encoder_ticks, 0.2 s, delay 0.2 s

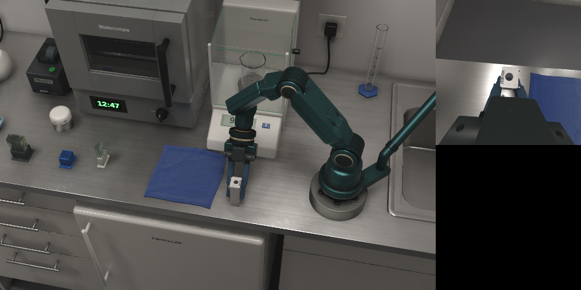R joints -35 35 105 44 57 -129, 141 231 42, -42 42 -81, 71 70 0, 24. Camera -591 707 1299, 55 -32 -77, -54 -84 -3
1644,2441,3239,2550,2694,577,24

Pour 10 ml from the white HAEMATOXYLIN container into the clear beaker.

1671,2374,3270,2561,2694,630,19
